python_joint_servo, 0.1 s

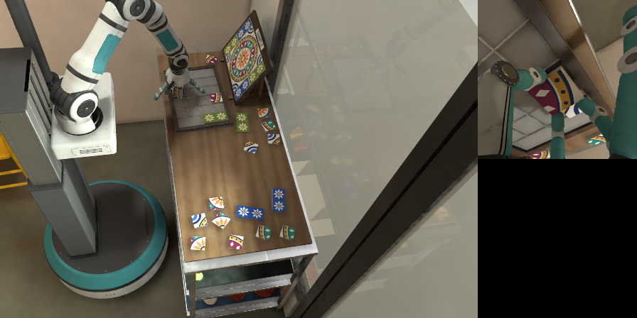R joints -37 39 117 25 20 -79, 420 322 58, -1 17 -98, -6 98 17, 54, tips 0 -35 147, 101 -33 139, 21 28 147, -20 28 146, -105 -34 136. Torso joints 745. Base. Camera 313 -1005 1539, 17 52 -83, 98 -18 9
arm.servo_j([-0.652, 0.688, 2.034, 0.435, 0.348, -1.387])
arm.gripper.move(0.054)
arm.move_thumb(0.000, -0.035, 0.147)
arm.move_index(0.101, -0.033, 0.139)
arm.move_middle(0.021, 0.028, 0.147)
arm.move_ring(-0.020, 0.028, 0.146)
arm.move_little(-0.105, -0.034, 0.136)
torso.move(0.745)
base.move(0.000, 0.000, 0.000)

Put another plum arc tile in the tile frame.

arm.servo_j([-0.648, 0.701, 2.024, 0.448, 0.353, -1.394])
arm.gripper.move(0.039)
arm.move_thumb(0.000, -0.032, 0.146)
arm.move_index(0.102, -0.033, 0.139)
arm.move_middle(0.021, 0.026, 0.146)
arm.move_ring(-0.018, 0.025, 0.145)
arm.move_little(-0.106, -0.034, 0.136)
